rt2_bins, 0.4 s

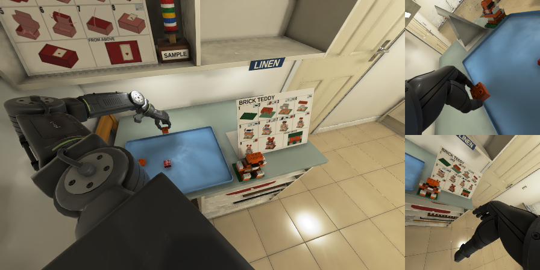R 351 -240 366, 0 0 -100, 92 39 0, 81, tips 13 -10 103, 18 89 104, 3 90 105, -11 90 102, -24 88 86. L 343 547 92, 0 0 -100, -82 57 0, 15, tips 12 -20 104, 12 -57 105, 6 -37 54, -8 -34 49, -18 -33 44. Base. Head 43 49. Camera 109 54 612, 48 45 -75, 68 -73 0

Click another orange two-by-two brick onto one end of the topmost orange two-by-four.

0 128 130 129 127 128 128 0 128 128 128 128 128 128 128 128 128 128 128 128 128 128 128 128 129 127 127 128 128 255 128 128 128 128 128 128 128 127 127 128 127 127 128 128 128 133 102 128 128 128
